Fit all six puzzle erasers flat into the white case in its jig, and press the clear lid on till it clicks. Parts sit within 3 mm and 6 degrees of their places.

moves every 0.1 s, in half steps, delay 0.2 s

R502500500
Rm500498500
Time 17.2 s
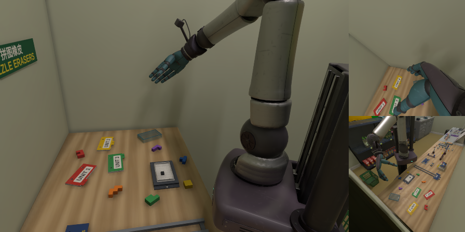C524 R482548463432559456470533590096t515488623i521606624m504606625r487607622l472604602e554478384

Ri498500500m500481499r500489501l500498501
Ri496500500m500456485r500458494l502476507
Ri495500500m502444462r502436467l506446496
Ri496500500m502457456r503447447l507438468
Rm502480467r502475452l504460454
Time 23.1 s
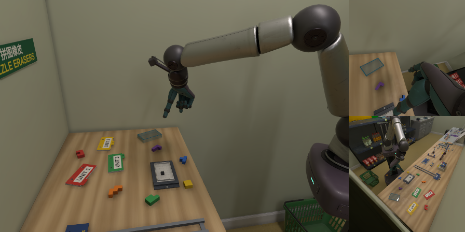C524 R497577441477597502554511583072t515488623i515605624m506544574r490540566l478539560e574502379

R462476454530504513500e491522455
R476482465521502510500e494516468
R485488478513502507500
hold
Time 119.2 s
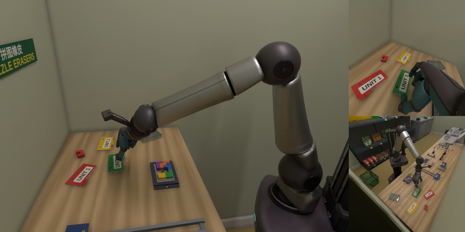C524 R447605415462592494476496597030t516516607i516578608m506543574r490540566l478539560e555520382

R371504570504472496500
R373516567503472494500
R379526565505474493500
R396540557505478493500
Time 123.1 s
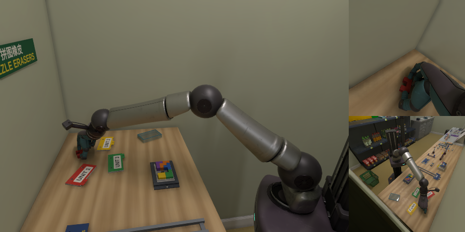C524 R409623436473596489448495585020t517522607i517570608m506544570r490540562l479539556e524551403

R549438486498480502500
R574442477498470502500m500500497r500501497l500501498
R595452471498462500500
R609462465500456500500m500500497l500501498
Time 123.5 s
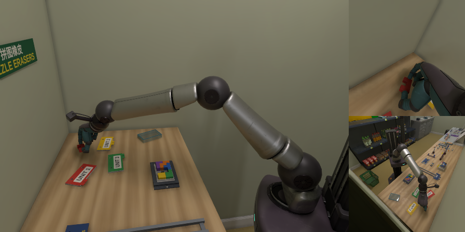C524 R415614434473595486441495581020t517522607i517570608m506544566r491540559l479539554e531542405

R612470463504452496500m500501498r499501498
R612478463507452493500
R610482461511452491500
R608488461515454490500m500501499r500502499l500501499
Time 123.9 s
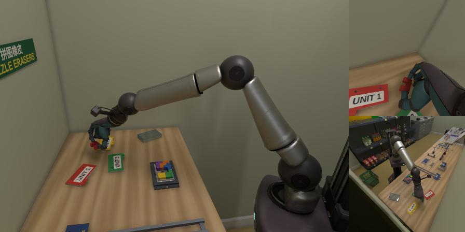C524 R432609428478596481423495564021t517522607i517570608m506544564r490541557l479540552e548528410

R608490461515454490500e590464526
R608494461515454490500e590468526
R610496461511454493500
R614498460507452495500
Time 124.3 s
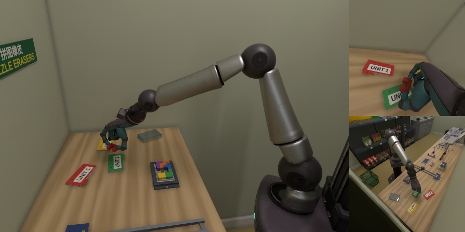C524 R450608422488598485409495542021t517522607i517570608m506545563r490543556l478541551e563522414

R614504462500452498500
R613508465492452501500
R609512467486454502500
R605512470480454500500
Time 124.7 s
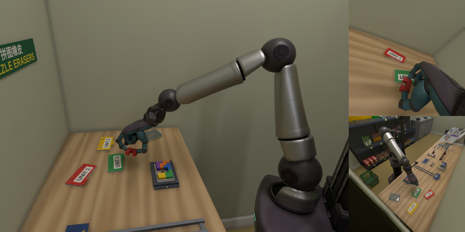C524 R468608416493599485401496516021t517522607i517570608m506545563r490543556l478541551e579519420

R599514470478458501500e589556606
R590518473478460501500
R572526477482468500500
R552534484488478499500
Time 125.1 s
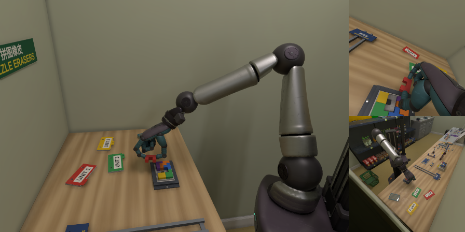C524 R485611411498597474400496493021t517522607i517570608m506545563r490543556l478541551e593526435

R531532490494486499500
R515522494
hold
hold
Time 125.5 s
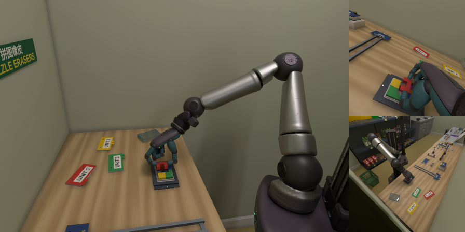C524 R491616408501595469402495482021t517522607i517570608m506545563r490543556l478541551e597532443

hold
R502498500
hold
R502500500500502500500
R500502500
R500506500
R502510500
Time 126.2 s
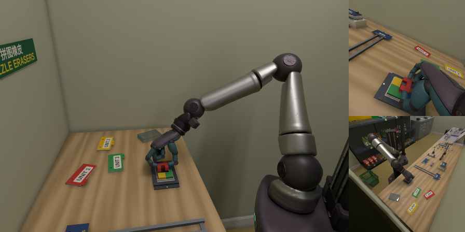C524 R492617408501595469402496483021t517522607i517570608m506545563r490543556l478541551e597532443

R502512502
R502510502
R500508502
R500506500
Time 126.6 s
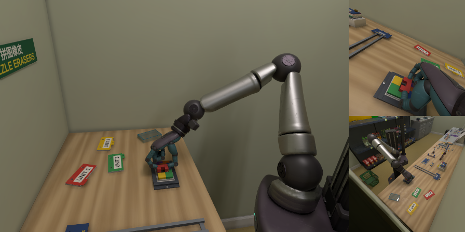C524 R492618409501595469402496483021t517522607i517570608m506545563r490543556l478541551e596533444

R504504500
R506502497
R506502497
R504504498
